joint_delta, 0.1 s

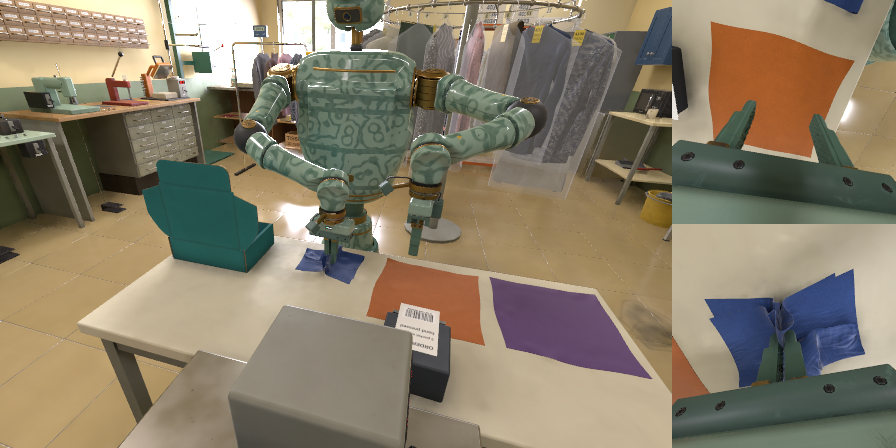R joints 72 3 -99 75 96 -90 109, 429 31 845, 0 -1 -100, -10 -99 1, 5. L joints 85 49 -95 101 109 -94 -13, 466 246 952, 0 -1 -100, -100 7 0, 65. Torso joints 382. Base. Camera 1145 218 1328, -87 -21 -45, -25 97 2

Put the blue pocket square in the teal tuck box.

R500502500502499501501501 B500500500
